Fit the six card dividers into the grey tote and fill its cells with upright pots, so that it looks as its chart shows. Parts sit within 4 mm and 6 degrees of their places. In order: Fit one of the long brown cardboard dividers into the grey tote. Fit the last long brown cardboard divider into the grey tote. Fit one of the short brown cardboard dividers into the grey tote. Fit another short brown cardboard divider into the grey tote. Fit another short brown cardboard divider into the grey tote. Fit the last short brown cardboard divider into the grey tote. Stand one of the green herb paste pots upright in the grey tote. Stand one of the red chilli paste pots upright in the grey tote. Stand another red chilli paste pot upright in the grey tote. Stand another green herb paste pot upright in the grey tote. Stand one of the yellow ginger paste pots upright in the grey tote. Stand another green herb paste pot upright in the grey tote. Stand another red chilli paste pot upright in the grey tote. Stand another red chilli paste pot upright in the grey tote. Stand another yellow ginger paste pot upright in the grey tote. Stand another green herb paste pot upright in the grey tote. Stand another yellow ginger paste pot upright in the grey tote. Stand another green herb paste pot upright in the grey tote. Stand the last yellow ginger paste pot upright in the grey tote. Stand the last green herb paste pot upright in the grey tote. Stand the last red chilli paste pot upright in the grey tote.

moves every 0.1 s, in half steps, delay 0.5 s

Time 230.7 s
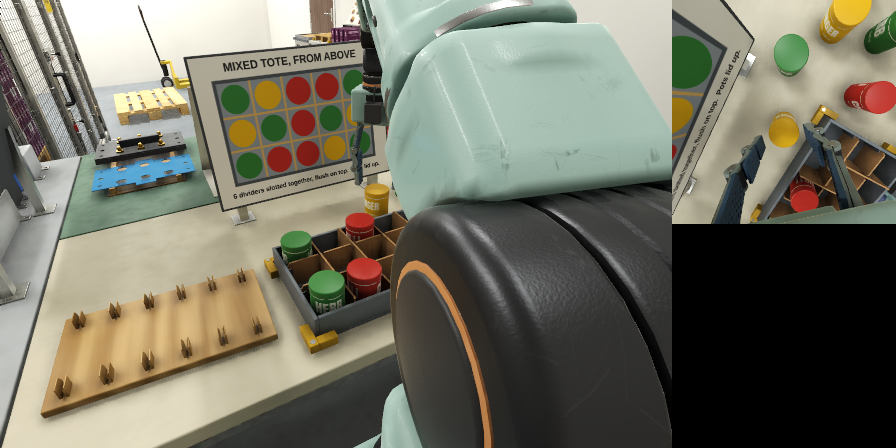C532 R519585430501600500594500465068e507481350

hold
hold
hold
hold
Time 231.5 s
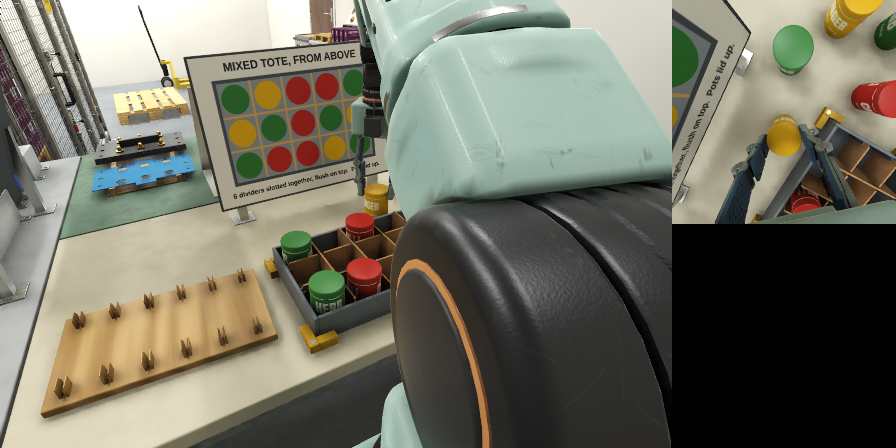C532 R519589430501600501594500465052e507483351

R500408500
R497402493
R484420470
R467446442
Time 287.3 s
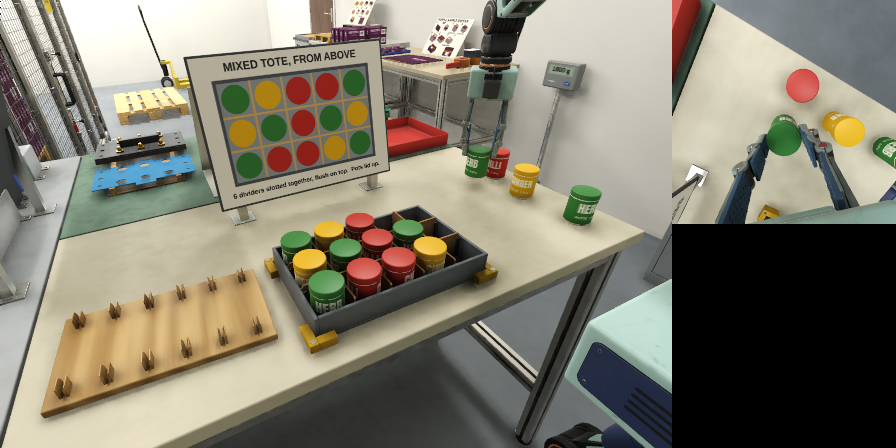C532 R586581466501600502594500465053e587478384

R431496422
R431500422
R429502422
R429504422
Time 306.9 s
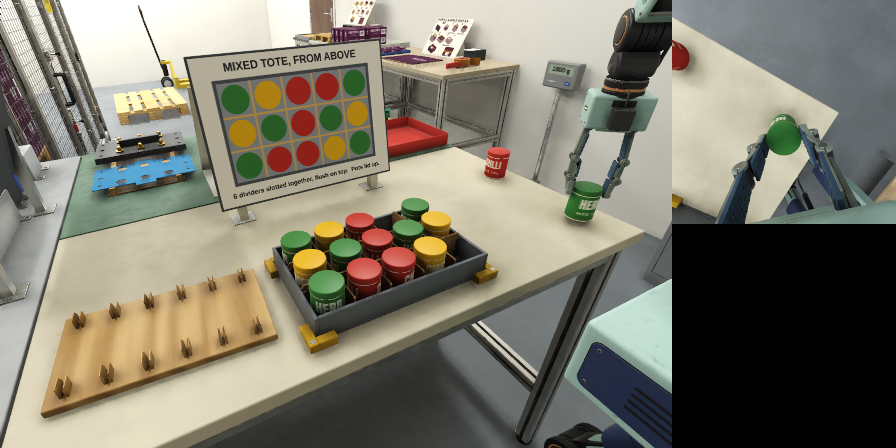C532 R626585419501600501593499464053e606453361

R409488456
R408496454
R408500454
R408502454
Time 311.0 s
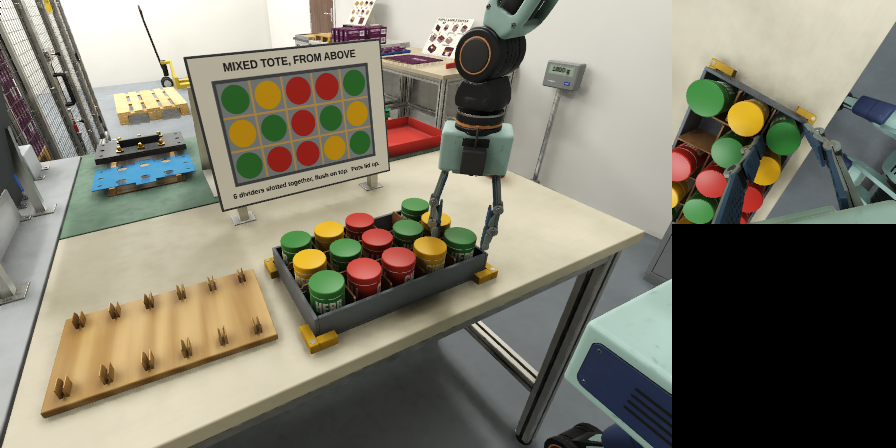C532 R549586382501600500594499465068e578444341

R551498595
R550500592
R550500592
R552502593
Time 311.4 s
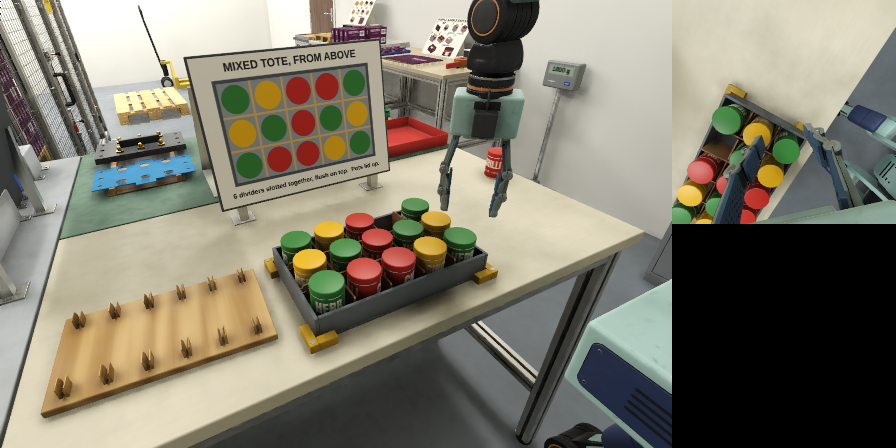C532 R556578394500600500594500465068e583442341

R552504593
R552504593502500500500
R552504593
R552504593
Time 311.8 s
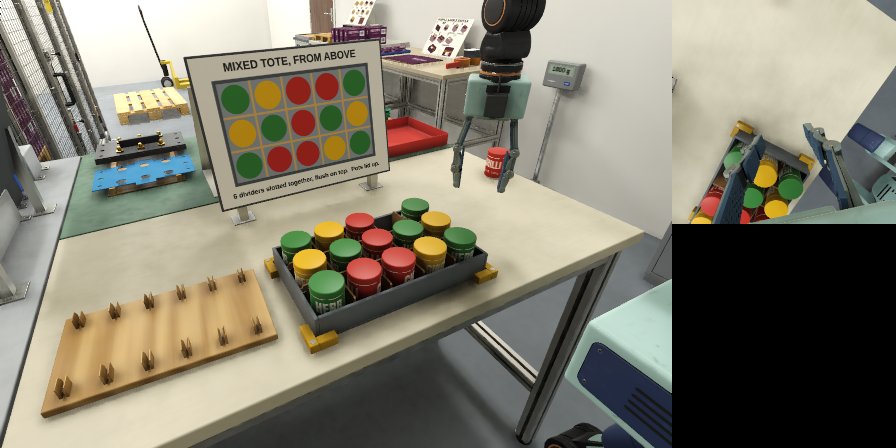C532 R567577414500600499594500465068e587447352

R552504593
R552506591
R552506593502500500500
R552506593
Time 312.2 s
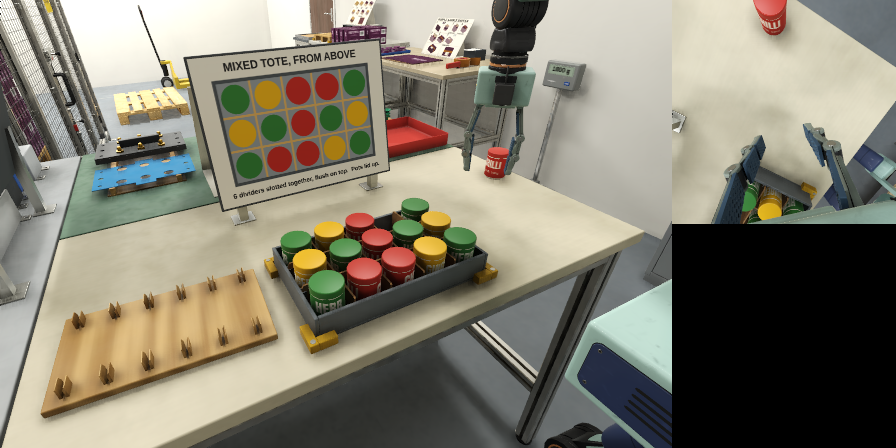C532 R579578434500600499594500465068e591455364

R550506592
R546506583
R540506572
R524504542
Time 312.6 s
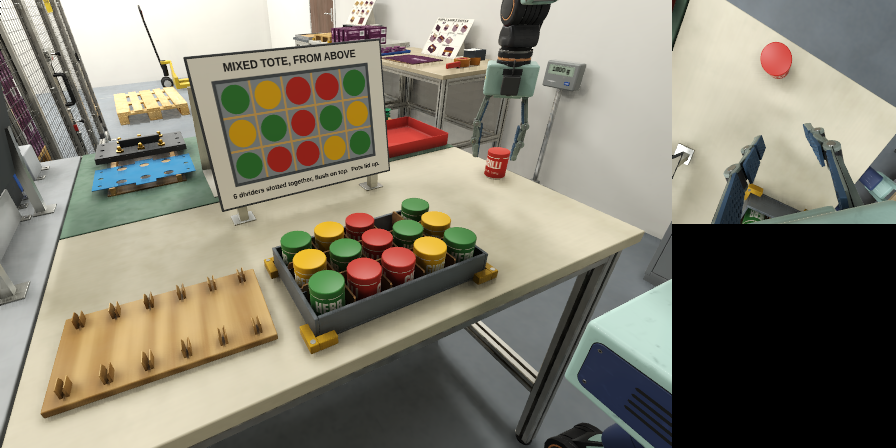C532 R590579454500600499594500465068e595467377

hold
hold
hold
R498522502502500498500
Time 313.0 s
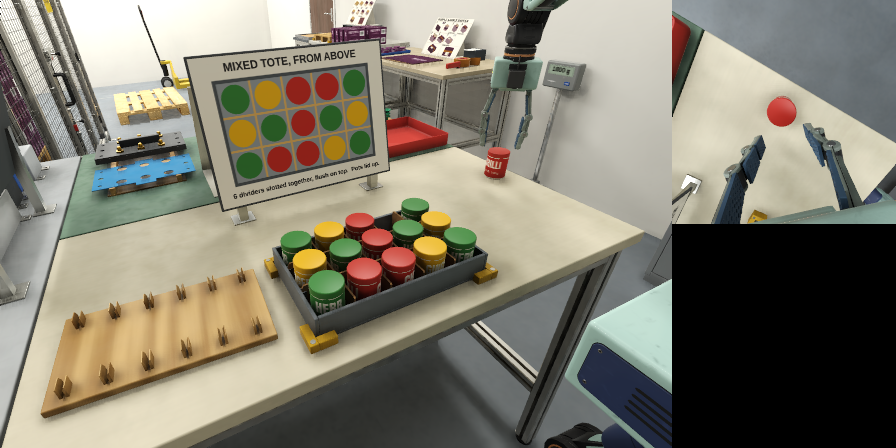C532 R601580473499600499594500466068e600485389

R497546503
R498546502502500498500
R500530502
R500512500
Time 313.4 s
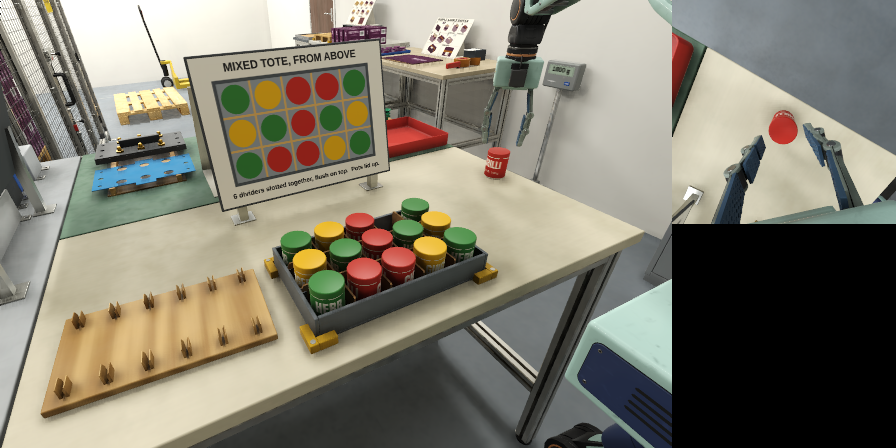C532 R604581478499600500594500466068e601492392

hold
R500500500
R500500500500502500477
R500500500
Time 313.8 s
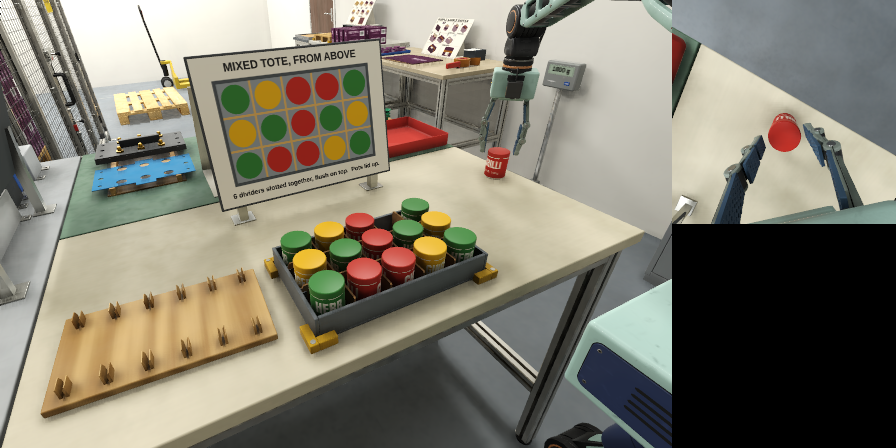C532 R604588478500600501594500466068e600494393

hold
hold
hold
hold
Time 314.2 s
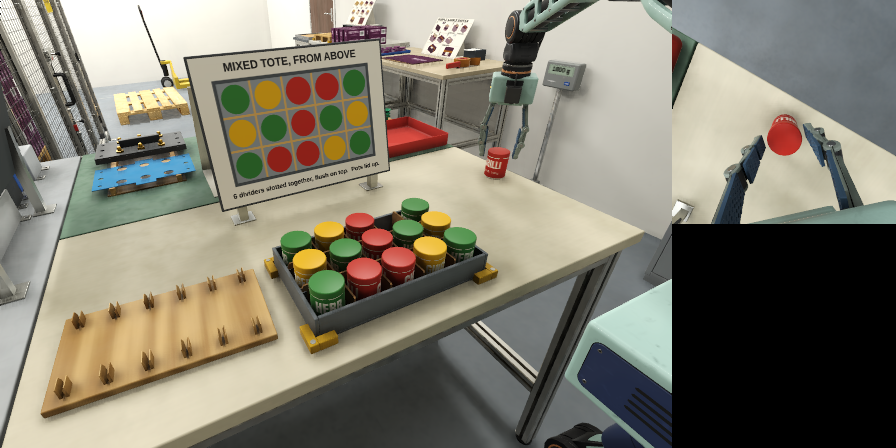C532 R604589478501600501594500466068e600494393

R500494500500500500492
R500468500
R500436500
R500408498
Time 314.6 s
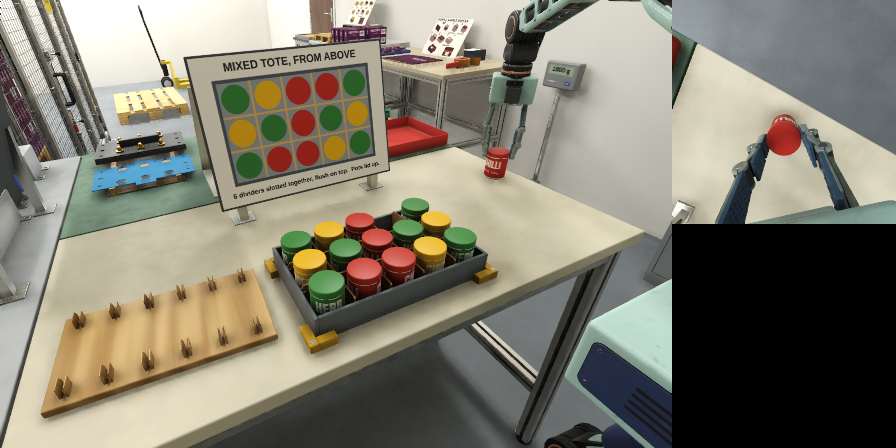C532 R604589478501600501594500465052e600494393

R495402493
R471422473
R443448449498498500500
R426472433e473420451
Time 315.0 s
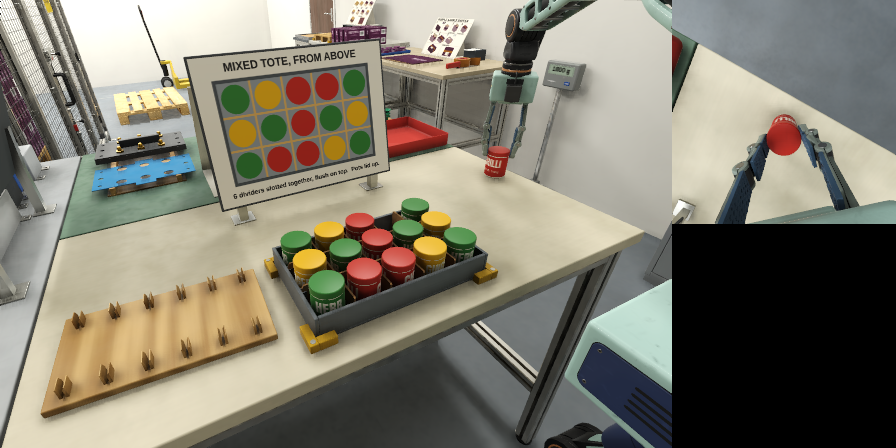C532 R604587478501600501594500465052e600493392

R421484430e474428449
R421494428
R419496428
R419498428
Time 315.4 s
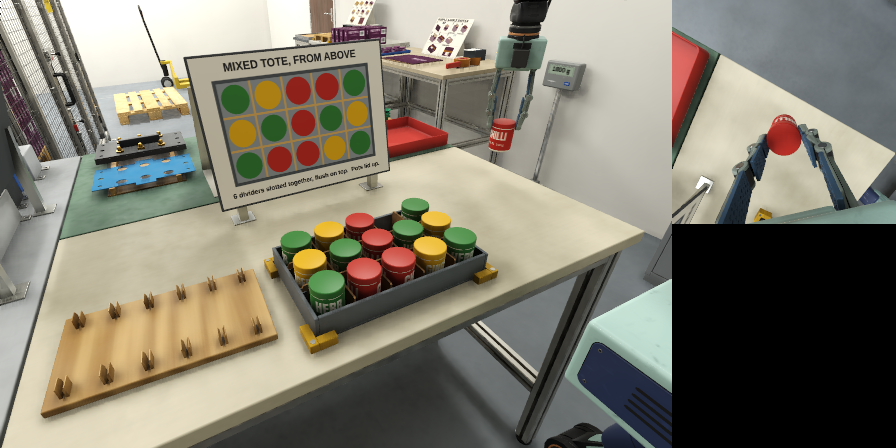C532 R602568476500600502594500465052e599483388

R421500428
R423502429
R423502429
R421502428
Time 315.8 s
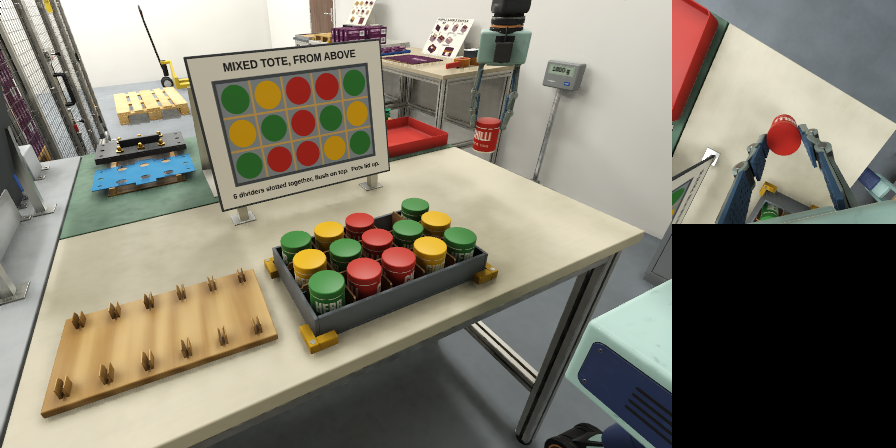C532 R585565462501600502594500465052e593467377

R423502429
R421504428
R421506428
R421506428
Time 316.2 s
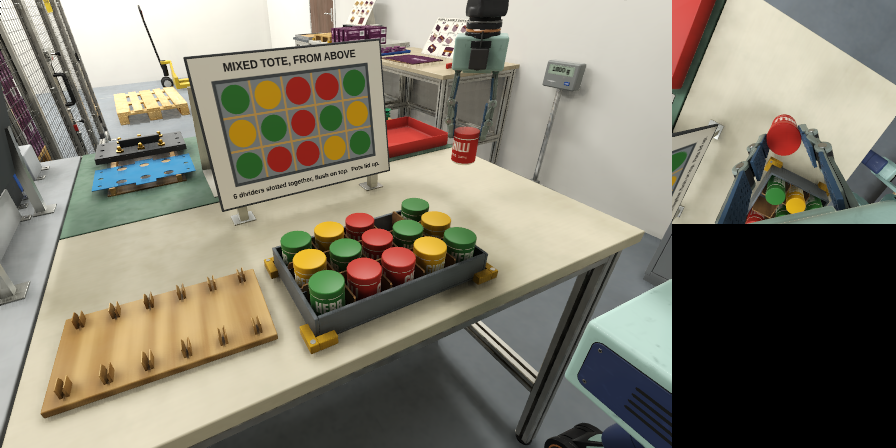C532 R568565446501600502594500465052e586458367

R423506429
R423504430500500500500
R423506430
R430506436
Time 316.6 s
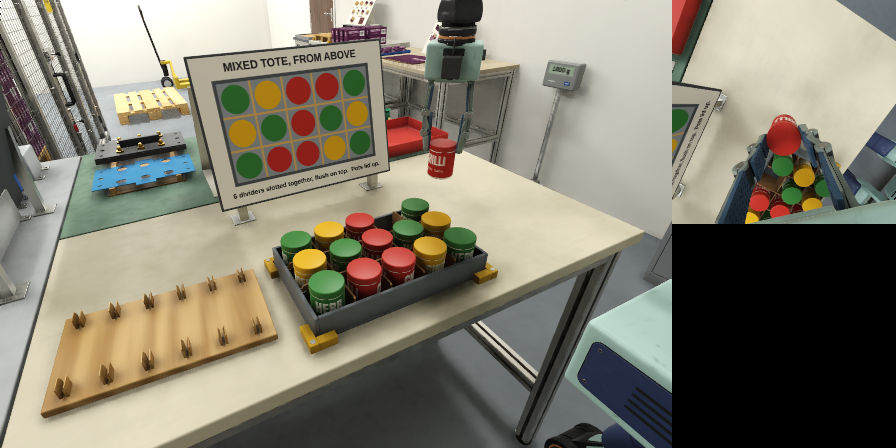C532 R551566431500600502594500465052e580452359

R442504447
R468502469
R490500490
hold
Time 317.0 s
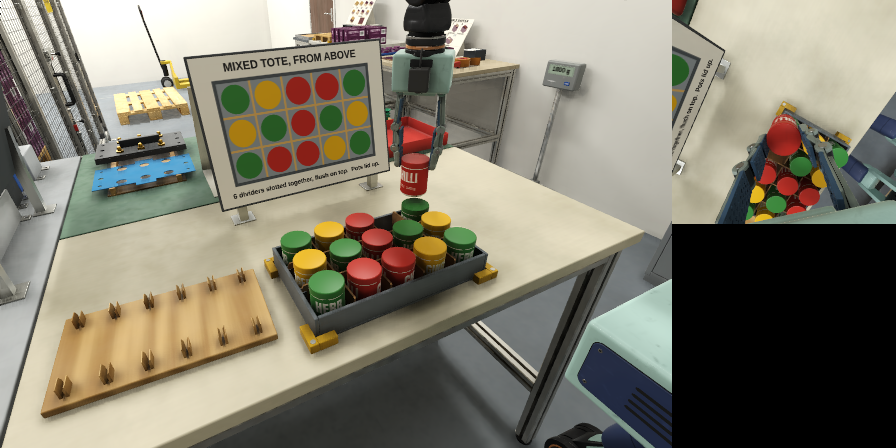C532 R534567416501600502594500465052e573450352

hold
R502524498498500500500
R505548497496500499500e494518527
R504556499
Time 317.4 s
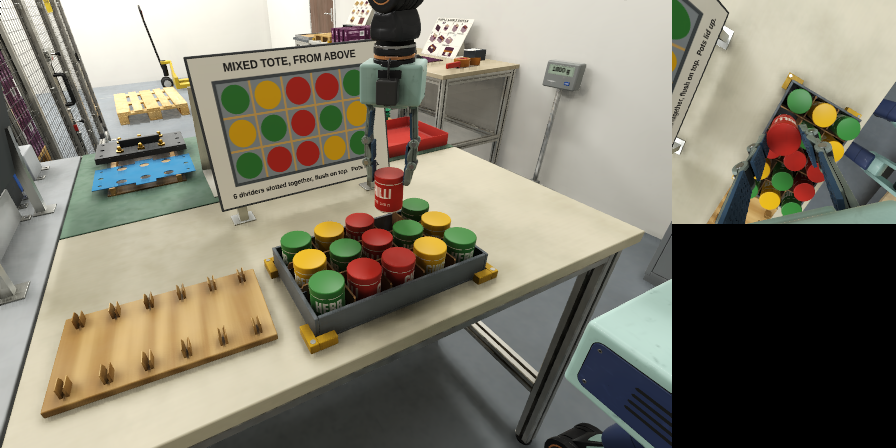C532 R521568404501600502594500465052e568449348

R502550500
R500540500
R500530500
R500524498
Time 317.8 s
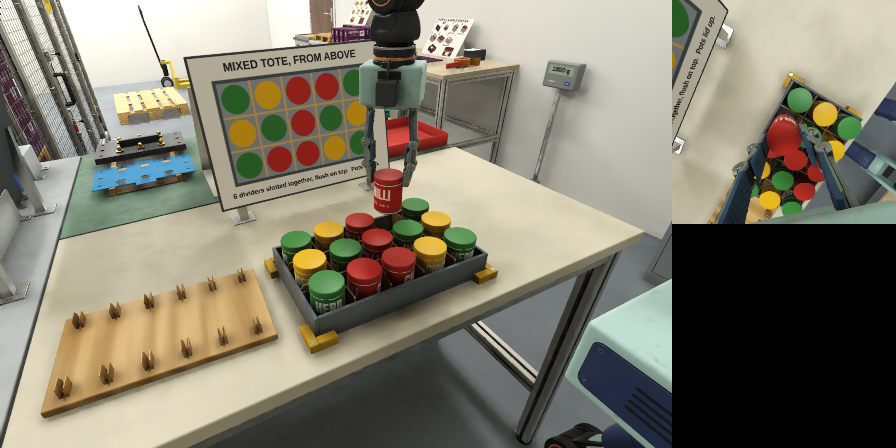C532 R521570404500600501594500465052e568450349

R500524500
R500524500
R500522500500500500516
R500512500
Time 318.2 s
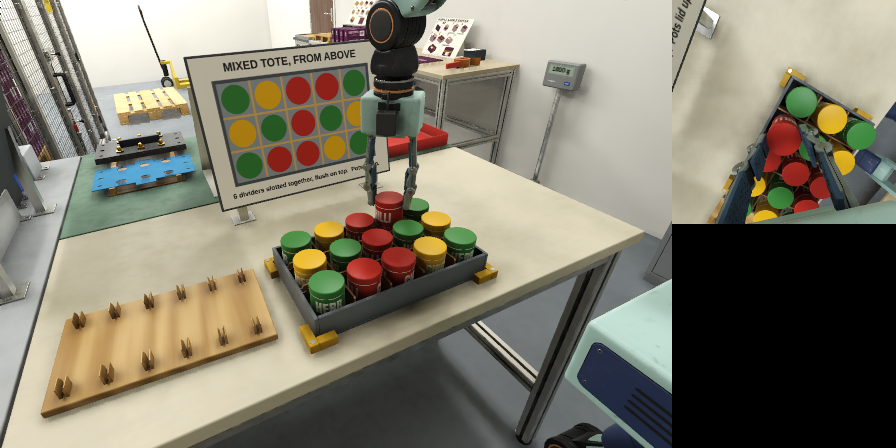C532 R522581404501600500594499465052e566454354

hold
hold
hold
hold
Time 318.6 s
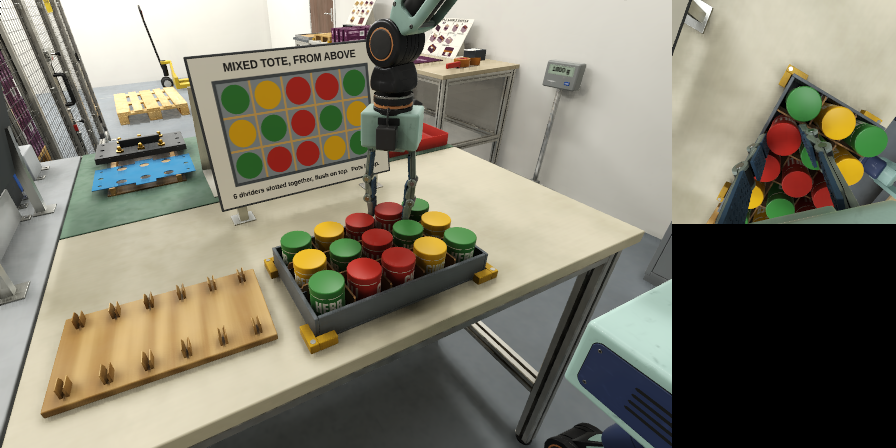C532 R522587404501600500594499465052e564456357

R500474500
R500444500500500500540
R508418500500500500540
R523408499500500500540
R545414501500500500540
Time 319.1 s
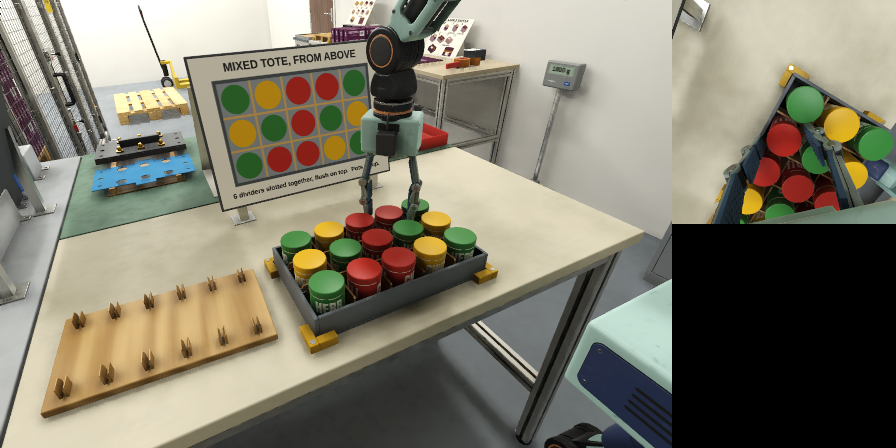C532 R522589404501600500594499465068e563457357

R565422502500500500540
R581440503498500500529
R594456501
R600470503
